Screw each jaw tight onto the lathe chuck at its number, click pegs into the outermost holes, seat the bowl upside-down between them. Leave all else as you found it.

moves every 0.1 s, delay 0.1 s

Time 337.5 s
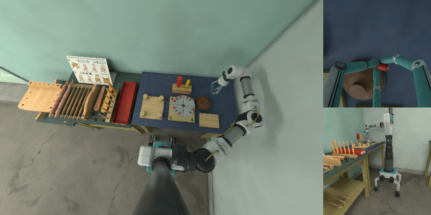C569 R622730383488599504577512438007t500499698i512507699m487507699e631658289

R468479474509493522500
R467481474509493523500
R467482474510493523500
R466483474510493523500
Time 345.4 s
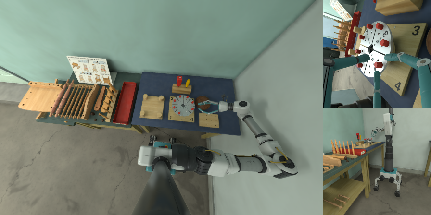C569 R582714336420556524548582468036t500476700i522512700m479512700e645653231

R512505466484508477500
R512506467485509477500
R511508467486509477500
R511508467486510477500
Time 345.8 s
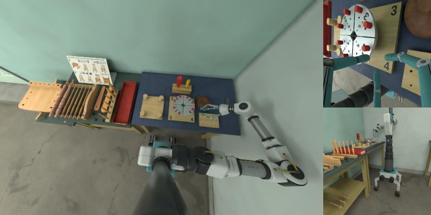C569 R588717326439577519562561451036t500476700i522512700m479512700e644647224

R511509467487510477500
R510510467487510476500
R510512467488510476500
R510513468489511476500
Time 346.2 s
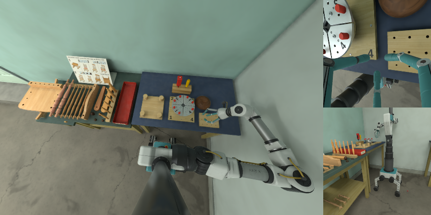C569 R593722315462592512568537437036t500476700i522512700m479512700e643642221

R510514470490511477500e501501501
R509514473491510479500
R507513477493508482500
R505512483495506486500
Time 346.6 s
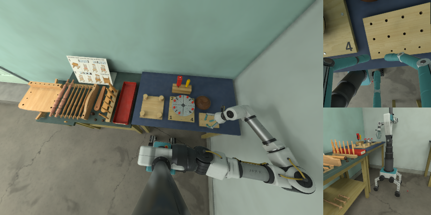C569 R599727305487599505567512426036t500476700i522512700m479512700e644642221

R503509488497504491500
R501506493498502495500
hold
hold
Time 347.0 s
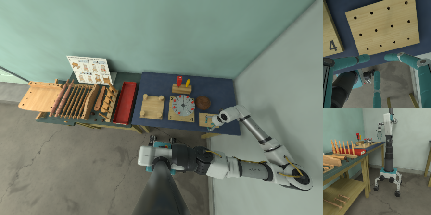C569 R601731300499600501563501422036t500476700i522512700m479512700e644643223

hold
hold
B497503500
B488512500
